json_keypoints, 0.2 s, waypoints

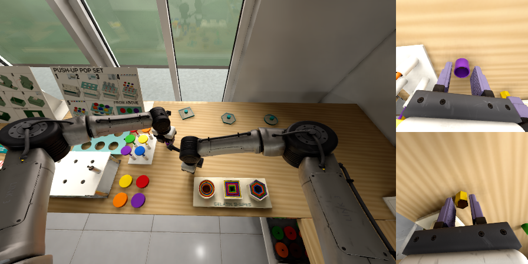R 422 52 37, 0 0 -100, 98 -22 0, 31. L 543 192 37, 0 0 -100, -19 -98 0, 40. Base. Camera 229 7 626, 54 5 -84, 10 -100 0
{"right": {"points": [421.6, 51.6, 157.4, 396.7, 57.5, 37.5, 446.4, 46.2, 37.4]}, "left": {"points": [543.0, 192.3, 157.2, 537.4, 162.8, 37.1, 549.2, 221.9, 37.2]}, "base": [0.0, 0.0, 0.000]}

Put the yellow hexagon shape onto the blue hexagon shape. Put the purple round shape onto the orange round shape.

{"right": {"points": [421.6, 51.6, 157.5, 398.2, 57.2, 37.5, 444.9, 46.6, 37.5]}, "left": {"points": [543.0, 192.3, 156.2, 537.8, 164.3, 36.2, 548.9, 220.5, 36.3]}}
